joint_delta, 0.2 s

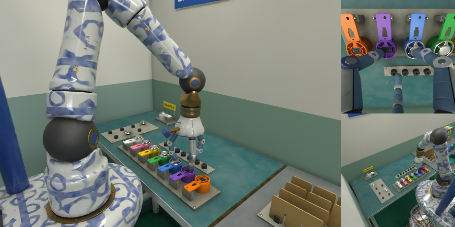R joints -42 17 -59 131 24 44 -93, 374 -54 64, -2 3 -100, 51 86 2, 65, tips 0 -40 147, 36 20 148, -35 20 147. Torso joints 456. Base. Camera -41 -468 416, 61 73 -32, 77 -64 -1

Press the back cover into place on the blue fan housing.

R414490484495470494604500t500500500i499499502m500500500 B500500500
